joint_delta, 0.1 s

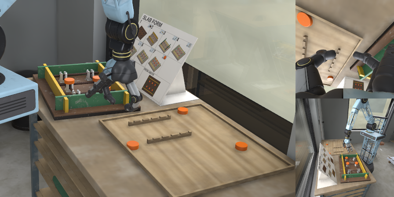R joints 2 37 2 124 0 16 -93, 594 4 884, 4 2 -100, -5 100 2, 48, tips 0 -37 158, 30 124 158, 0 34 160, -30 122 160. Torso joints 573. Camera -492 -1059 1556, 70 60 -39, 67 -74 6

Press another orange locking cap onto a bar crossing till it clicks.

R548499500525484487508501t500500500i500501500m500500500r500503498
